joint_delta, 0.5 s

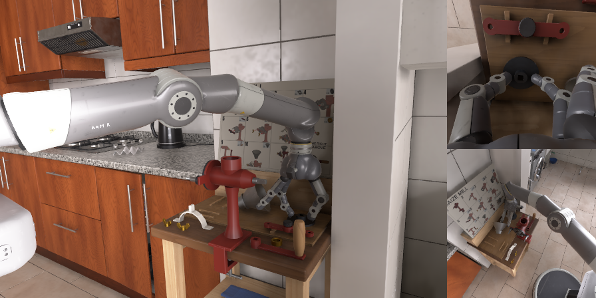R joints 21 76 18 31 -45 89 -135, 803 -210 40, 0 0 -100, -14 99 0, 40, tips 0 -32 176, 30 117 163, 0 30 178, -30 125 157. Torso joints 796. Base. Camera 10 -628 389, 73 66 -18, 66 -75 -4

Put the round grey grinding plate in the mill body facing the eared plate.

R499503500497500499500481t500511500i500506495m500488500r500500501 B500500500
